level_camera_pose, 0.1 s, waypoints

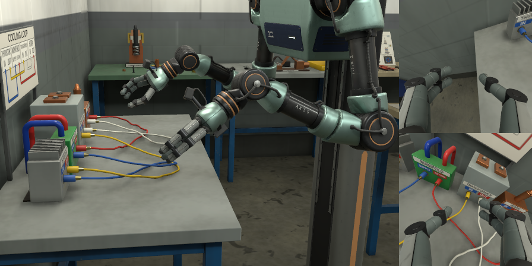R -231 309 1497, -81 57 -12, -39 -38 84, 50, tips 0 -34 146, 12 33 147, -12 33 147. L -63 309 927, -75 57 -33, -12 37 92, 49, tips 0 34 145, 12 -33 146, -12 -32 146. Base. Camera 487, 0 27 96, 100 -1 0
R442577624419557488461462584050t500500500i500500500m500500500 L484577482425557467488537592049t500500500i500500500m500500500 B500500500

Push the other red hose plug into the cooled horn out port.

done
